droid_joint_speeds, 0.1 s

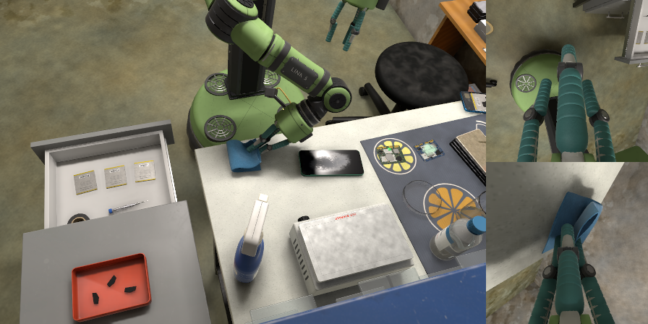R joints 94 2 -121 66 77 -107 4, 548 -180 280, 8 -79 -61, 81 -31 50, 7. L joints 107 51 -83 141 93 -77 123, 363 84 414, 30 -30 -90, 44 -80 41, 46. Torso joints 560. Camera 1010 -369 1051, -48 17 -86, 25 97 5

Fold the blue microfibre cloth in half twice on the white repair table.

[-0.01, 0.00, 0.01, 0.02, 0.00, -0.01, 0.02, 0.95, 0.00, -0.01, 0.00, 0.00, 0.00, 0.00, 0.01, 0.55, 0.000]
